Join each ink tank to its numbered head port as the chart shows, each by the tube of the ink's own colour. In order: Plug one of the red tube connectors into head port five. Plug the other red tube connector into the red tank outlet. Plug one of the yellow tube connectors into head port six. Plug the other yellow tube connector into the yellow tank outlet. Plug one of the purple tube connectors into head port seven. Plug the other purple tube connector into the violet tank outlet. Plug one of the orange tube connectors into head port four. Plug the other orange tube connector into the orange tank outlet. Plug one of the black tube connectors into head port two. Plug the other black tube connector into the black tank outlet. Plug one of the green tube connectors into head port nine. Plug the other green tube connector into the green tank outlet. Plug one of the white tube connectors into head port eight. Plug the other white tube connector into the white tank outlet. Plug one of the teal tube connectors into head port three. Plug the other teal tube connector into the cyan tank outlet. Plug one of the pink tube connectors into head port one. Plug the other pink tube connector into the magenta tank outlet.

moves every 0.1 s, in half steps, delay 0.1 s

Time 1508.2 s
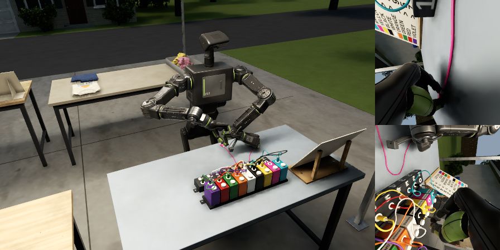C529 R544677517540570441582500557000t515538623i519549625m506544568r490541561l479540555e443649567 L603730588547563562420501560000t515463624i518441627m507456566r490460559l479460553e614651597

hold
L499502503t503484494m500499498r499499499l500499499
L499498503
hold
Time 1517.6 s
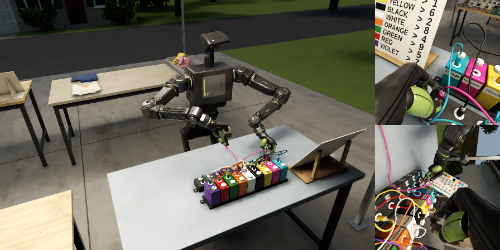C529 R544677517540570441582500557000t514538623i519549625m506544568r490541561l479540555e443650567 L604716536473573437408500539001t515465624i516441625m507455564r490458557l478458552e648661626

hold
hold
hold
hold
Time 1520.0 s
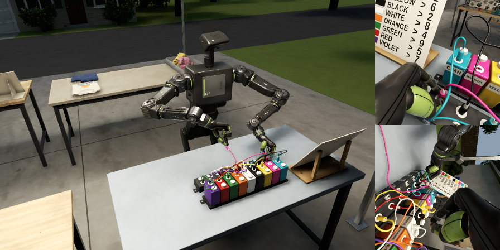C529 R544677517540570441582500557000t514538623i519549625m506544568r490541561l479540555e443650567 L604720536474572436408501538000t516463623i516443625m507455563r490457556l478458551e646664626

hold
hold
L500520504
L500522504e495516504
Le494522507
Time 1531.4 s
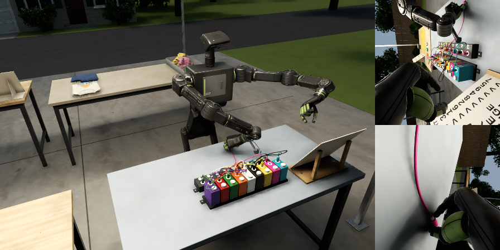C529 R558729580479574564405500469006t515533625i515564626m506544574r490540566l479539559e527658572 L658666545493571430600500490013t515473624i515433625m506456574r490460566l479461559e661639643

Rt500505500i501491499
Rt500503499i501493498
Rt501509497i502488496m500500498r500500499l500500499
Rt502515494i503483493m500500497r500500497l501500497
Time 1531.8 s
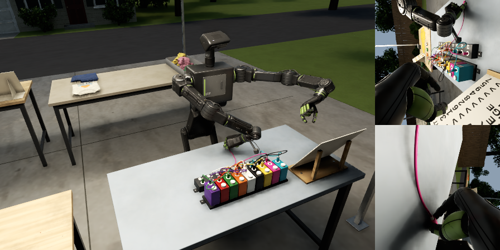C529 R558729580479574564405500469001t515535625i516559627m506544574r490540566l479539559e527658572 L658666545493571430600500490013t515473624i515433625m506456574r490460566l479461559e661639643

Rt502518493i503482493m500500497
Rm500500497r500500497l501501497
Rt502515495i503485494m500500497r500500497l501501498
Rt502516494i503483493m500500497l500501498
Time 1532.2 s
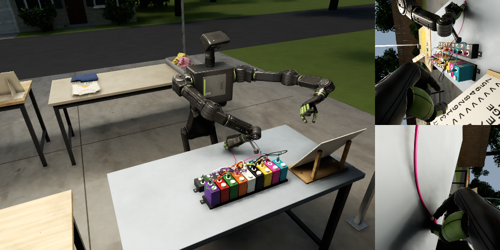C529 R558729580479574564405500469000t515536624i516558626m506544571r491540563l479539556e527658572 L658666545493571430600500490013t515473624i515433625m506456574r490460566l479461559e661639643

Rm500500497r499500497l500500498
Ri503483494m500500497l500500498
Rt502511496i502488496m500500497r500501497l500501498
Rt502513496i502486495m500500497l500501498
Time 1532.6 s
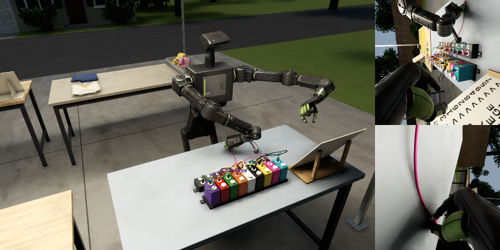C529 R558729580479574564405500469000t515536624i516558626m506544567r490540559l479540553e527658572 L658666545493571430600500490013t515473624i515433625m506456574r490460566l479461559e661639643

Rt502515495i502485495m500500497r500501498
R496496501t501509497i501491497m500500497r500501498l500501499
R497478503495500498500t501510497m500501498
R497456503488500496500t501508498i501492498r499501499
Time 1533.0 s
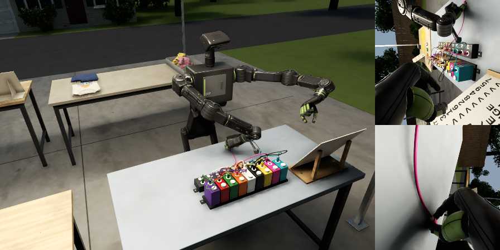C529 R558729580479574564405500469000t515536624i516558626m506544563r490542557l478541551e527658572 L658666545493571430600500490013t515473624i515433625m506456574r490460566l479461559e661639643

R499438498483498494500m500500501e476460477
R502430493478494491500r500501501l500500501
R506428487473488491500
R510428481470484490500
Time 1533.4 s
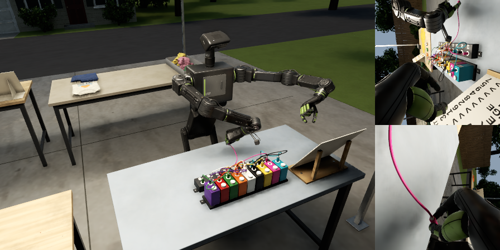C529 R558717580481582554406500466001t515536624i516559626m506545563r490542556l478542551e522649567 L658666545493571430600500490013t515473624i515433625m506456574r490460566l479461559e661639643

R513428478472482487500e498444494
R512430476471482485500
R510432477471482485500
R509430479473482485500e489448498
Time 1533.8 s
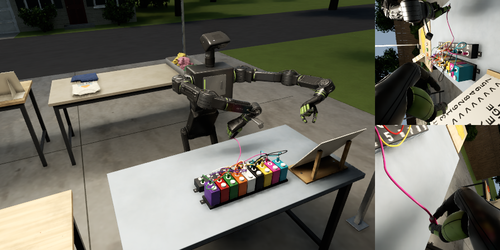C529 R562703574484594531411500455001t515536624i516558626m506545564r490543557l478542552e521636565 L658667545493571430600500490013t515473624i515433625m506456574r490460566l479461559e661639643

R509432479472482483500e487452499
R510436477474482482500e485452499
R512446476473484480500
R514456475473484480500
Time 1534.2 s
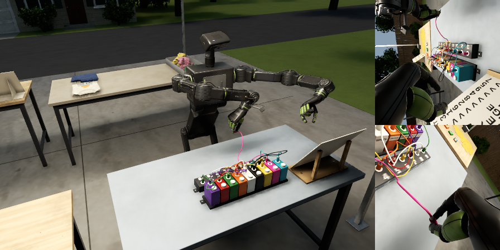C529 R565688568494599509418500443001t515536624i516559626m506545564r490543557l478542552e517625564 L658666545493571430600500490013t515473624i515433625m506456574r490460566l479461559e661639643

R514468474473484480500e486464503
R515478471474486478500e488458507
R516492468474488476500e489466506
R519500465474488476500t501509497i501490497
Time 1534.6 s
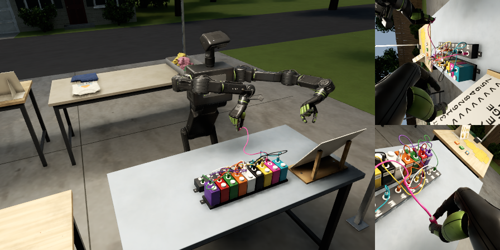C529 R569681561509599489425500434001t515536624i516559626m506545564r490543557l478542552e514616565 L658666545493571430600500490013t515473624i515433625m506456574r490460566l479461559e661639643

R520506467476488475500e486510490
R519508465475488473500t501511497i502489496e484520487
R519510465477488472500t501512496i502487495r500500499l500500499
R519510465477488472500t502514496i503486495m500500499e481536484
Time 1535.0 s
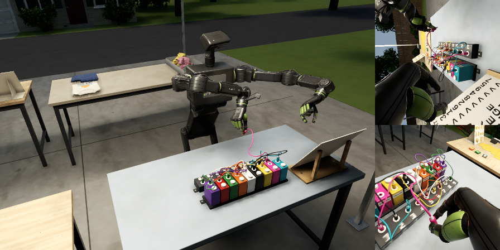C529 R575682551532590471432500426001t515536624i516558626m506545564r490543557l478542552e510616563 L658666545493571430600500490013t515473624i515433625m506456574r490460566l479461559e661638643

R520510467477488472500t502516494i503485494e474568476
R518508468477490472500t502517494i503483494e469580475
R515508471480490475500e474570482
R512506476485492478500e479556489
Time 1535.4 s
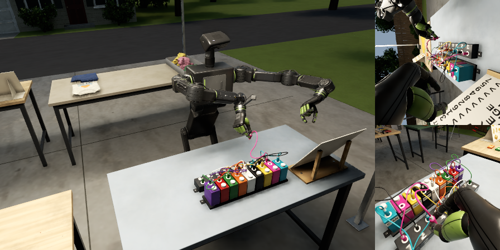C529 R580684544549578461438500422000t515536624i517558626m506545563r490543556l478542551e505627559 L658666545493571429600500490013t515473624i515433625m506456574r490460566l479461559e661639643

R506502487491496486500e490532495
hold
R499496503t501511496i501487495r499501499
Rt501507498i500492497
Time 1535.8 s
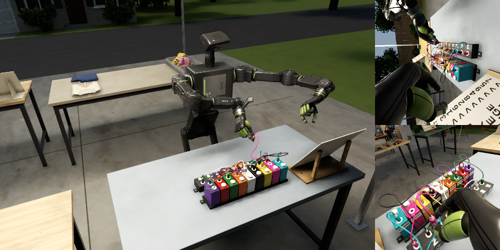C529 R582685540558570458441500419000t515536624i517558626m506545563r490543556l478542551e502635558 L658666545493571430600500490013t515473624i515433625m506456574r490460566l479461559e661639643

Rm500500501r499500500
Rt501509498r500499501l501500501
hold
R497496499
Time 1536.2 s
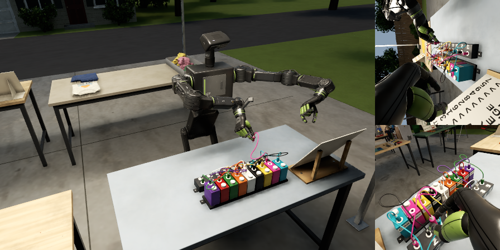C529 R583685540558570457441500419001t515535625i516558626m506545563r489543556l478542551e502635558 L658666545493571430600500490013t515473624i515433625m506456574r490460566l479461559e661639643

R504494483499504498500e504518500
R511492466497508497500e504534500 Le498500494
R515492454496512495500e512542504
R516490451496512495500e510546505
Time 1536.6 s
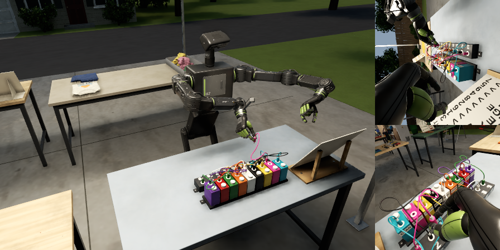C529 R584684536557569455439500421001t515536625i516559626m506545564r490542557l478542552e502638558 L658666545493571429600500490013t515473624i515433625m506456574r490460566l479461559e661638643

R515490454496512495500e515542507
R513494461496510495500t501510497i502490497e518534508
R507492478497506497500t501512496i502488496e513518506
Rt501508497i501491497
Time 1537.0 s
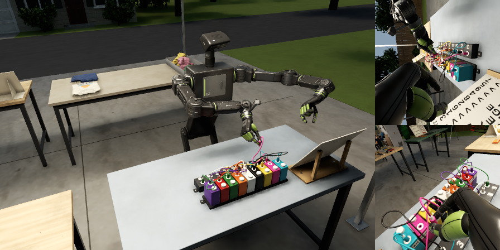C529 R588683526555566449432500427001t515536625i516559626m506545564r490542557l478542552e505647559 L658666545493571430600500490013t515473624i515433625m506456574r490460566l479461559e661639643

hold
R496498501
Ri501492498
R499498498499502498500m500500501
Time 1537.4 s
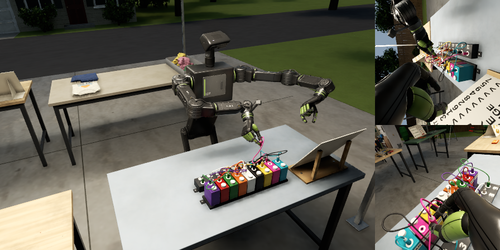C529 R588682525555565448431500427001t515536624i516558626m506545564r490542557l478542552e505647559 L658666545493571430600500490013t515473624i515433625m506456574r490460566l479461559e661638643

R515496484499504496500e521520509
R530500467497506497500e534526515
R531518458497506497500t501509497i502490497e541528519
R524534457497506497500t501511497i502489496m500500499e534540521
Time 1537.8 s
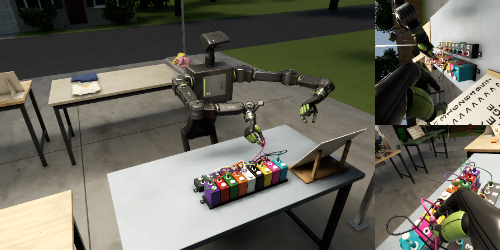C529 R593683519554564445429500430001t516536624i516559626m506545564r490542557l478542552e511652562 L658666545493571430600500490013t515473624i515433625m506456574r490460566l479461559e661639643

R514550465t501512496i502487496e525544521
R508560476t501514495i502486495r500501499l500500499e520538518
R511546483t501516495i502485495m500500499e523524517
R515526488t502517494i503483494
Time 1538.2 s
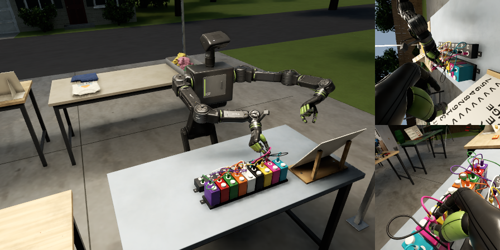C529 R596693512553563443427500431000t515536624i516558626m506545564r490543557l478542552e514658565 L658666545493571430600500490013t515473624i515433625m506456574r490460566l479461559e661639643

R511510496
R502502499t501512496i502488496
Rt500507498i501490497
hold
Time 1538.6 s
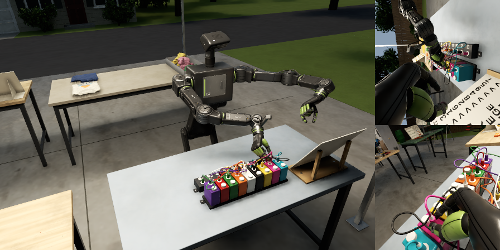C529 R599697510553563443427500431000t515536624i516558626m506545563r490543556l478542551e518660567 L658666545493571429600500490013t515473624i515433625m506456574r490460566l479461559e661639643

Ri502490497m500500501r500499501l501500501
hold
R497500503501500502500
R495506504503500503500
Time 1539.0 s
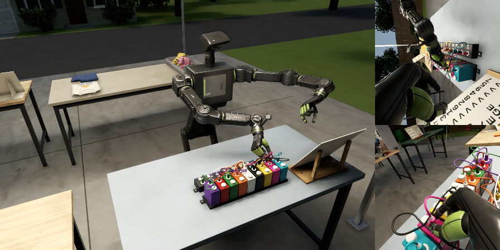C529 R599697510554563443427500431001t515535625i516558626m506545564r490542557l478542552e517660567 L658666545493571430600500490013t515473624i515433625m506456574r490460566l479461559e661639643

R495506504505500502500
R496502501503500501500
hold
hold
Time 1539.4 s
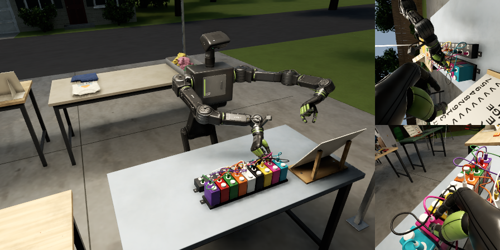C529 R598699510552565445427500431001t515535625i516558626m506545564r490542557l479542552e518660567 L658666545493571430600500490013t515473624i515433625m506456574r490460566l479461559e661639643

hold
R496498501
R496500501
R496504501
R496508501
hold
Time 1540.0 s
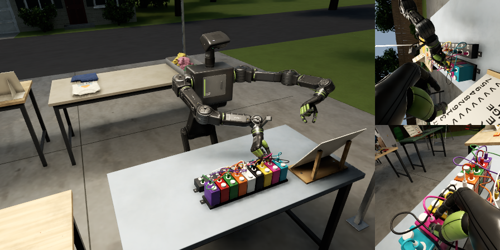C529 R598700510552565445427500431001t515535625i516558626m506545564r490542557l479542552e518661567 L658666545493571430600500490013t515473624i515433625m506456574r490460566l479461559e661639643

hold
Rt500510497i501488496
Rt501512496i502487495r500501499
Rt501514496i502485495m500500499
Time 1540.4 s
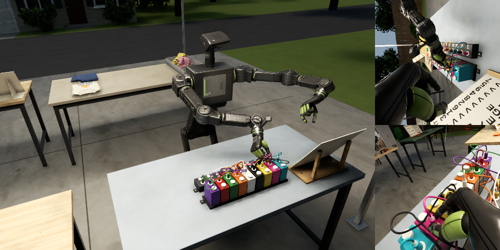C529 R598700511552565445427500431001t515535625i516558626m506545564r490542557l479542552e518661567 L658666545493571429600500490013t515473624i515433625m506456574r490460566l479461559e661639643

R498502501t501515495i503484494l500500499
R498504501t501516495
R498506501e505514509
R498508501t501515495e506520511
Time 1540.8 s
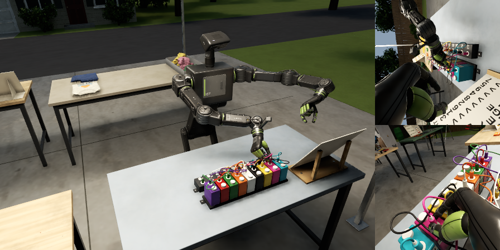C529 R599700510552565445427500431000t516536625i517557626m506545563r490543556l478542551e518661567 L658666545493571429600500490013t515473624i515433625m506456574r490460566l479461559e661639643

R496510501
R496510501
hold
hold
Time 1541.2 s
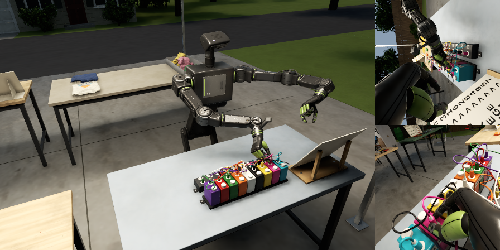C529 R598701510552564444427500431000t517536625i517557626m506545563r490543556l478542551e518664568 L658666545493571430600500490013t515473624i515433625m506456574r490460566l479461559e661639643

R498500501t500514495i502485494
R498496501t499510497i500490496m500500502r500499501l500499501
R501492502t499501499i499500499m500500504r500498506l501498506
R505490502t499495500i498506500m500499509r500499506l501498505
Rt500494500i499507500m500499508r500499504
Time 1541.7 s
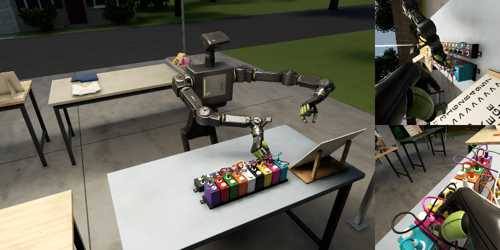C529 R599701510552565445427500431001t515535625i516558626m507545565r490542558l478540553e518664568 L658666545493571430600500490013t515473624i515433625m506456574r490460566l479461559e661639643

R499492503t500494500r500500502l500500502
Rt500497500m500500502r500500502
Rt500499500i500500499m500500502r500500502l500500502
Rr500500502l500500502
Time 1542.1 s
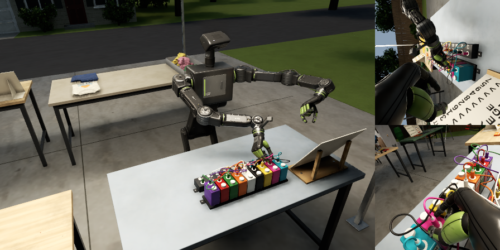C529 R599700510552565445427500431010t515529624i515565626m507544573r490541563l479539557e519663569 L658666545493571429600500490013t515473624i515433625m506456574r490460566l479461559e661639643

hold
R498498501t500506500i500497501r500499502
R500498500l501500501
Rt500505500i500496500
Rt500505500i501493500
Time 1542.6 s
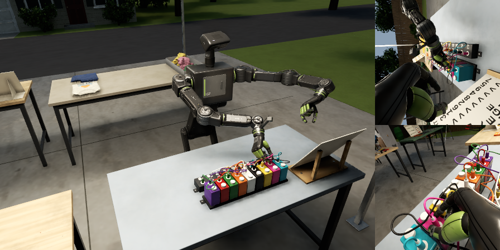C529 R600700510552565445427500431005t515533625i515562626m507544574r490540566l479539559e519663569 L658666545493571430600500490013t515473624i515433625m506456574r490460566l479461559e661639643

Rt500505500i501495500
Rt500502499i500497499
R497502503t502520493i503479492m500500498r500500498l500500499
R497508503t504535484i507464482m500500497r500500497l500500497
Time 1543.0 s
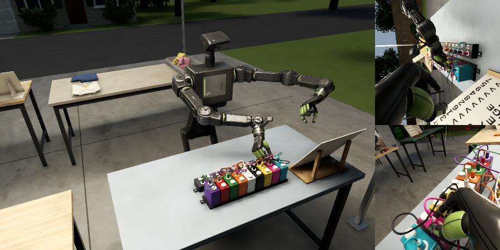C529 R600700510552565445427500431001t515535625i516560627m507544574r490540566l479539560e519663569 L658666545493571430600500490013t515473624i515433625m506456574r490460566l479461559e661639643

R497512503t506544475i510456473m500500497
R497516503m500500497r500500497l501500497
R498520505i510457472m500500497r500500497
R498524505m500500497r500500497l501501498
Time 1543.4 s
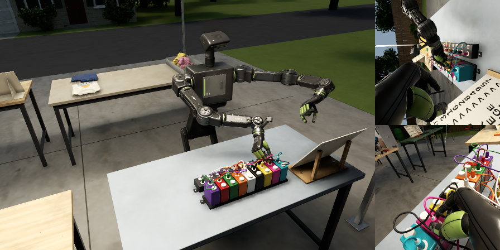C529 R600701510553564444427500431000t516538624i516559626m507544571r490540563l479539557e519664569 L658666545493571429600500490013t515473624i515433625m506456574r490460566l479461559e661639643

R499524503m500500497r500500497l500500498
R500522504
Rm500500497r500501497l500500498
R501516502
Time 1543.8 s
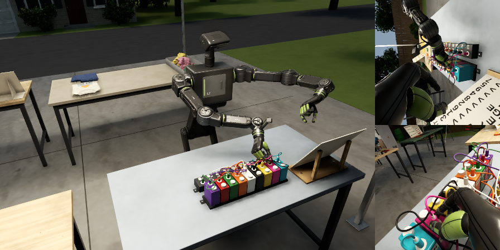C529 R600702510552564444427499432000t517540624i516560626m507544567r490540560l479540554e520665570 L658666545493571429600500490013t515473624i515433625m506456574r490460566l479461559e661639643

R498516501m500500497l500501498
Rm500500497r499501498
R496516501
hold
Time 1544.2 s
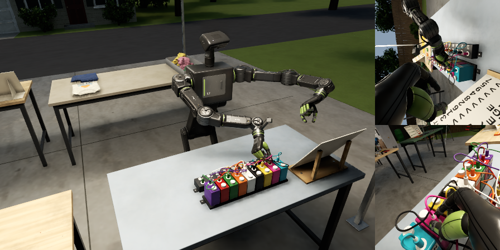C529 R600702510552564444427499431000t517540624i516561626m507544564r490541557l479540552e520665570 L658666545493571429600500490013t515473624i515433625m506456574r490460566l479461559e661639643

R497516503m500501499r500502499l500501499
R499516503
R499510503
R499500503
R498496501
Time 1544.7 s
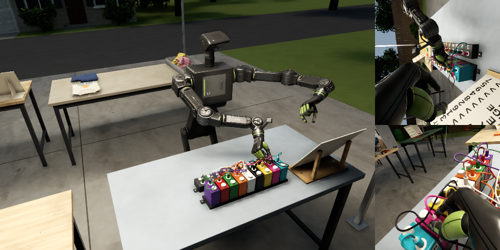C529 R600702511552564444427499431000t517540624i516561626m507545562r490543556l478542551e520665570 L658666545493571429600500490013t515473624i515433625m506456574r490460566l479461559e661639643

R497496503
R497496503
hold
hold
